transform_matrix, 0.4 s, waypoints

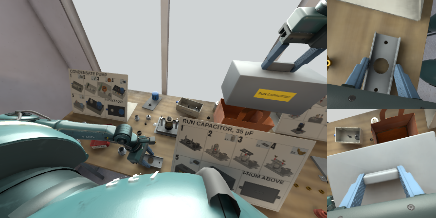R 511 -169 1293, 30 4 -95, 12 -99 0, 59. L 281 169 871, 5 -41 -91, -99 -12 0, 49. Base. Head 21 44. Camera 106 29 1419, 67 26 -69, 36 -93 0
right matrix: 0.947 0.122 0.297 0.511 0.115 -0.993 0.040 -0.169 0.300 -0.004 -0.954 1.293; gripper: 0.059
left matrix: 0.108 -0.993 0.054 0.281 -0.903 -0.121 -0.413 0.169 0.416 -0.005 -0.909 0.871; gripper: 0.049
base: 0.000 0.000 0.000
head: 0.365 0.768

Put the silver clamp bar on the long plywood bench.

right matrix: 0.947 0.122 0.298 0.511 0.115 -0.992 0.042 -0.169 0.300 -0.005 -0.954 1.294; gripper: 0.050
left matrix: 0.109 -0.993 0.054 0.281 -0.905 -0.121 -0.408 0.170 0.412 -0.004 -0.911 0.863; gripper: 0.039
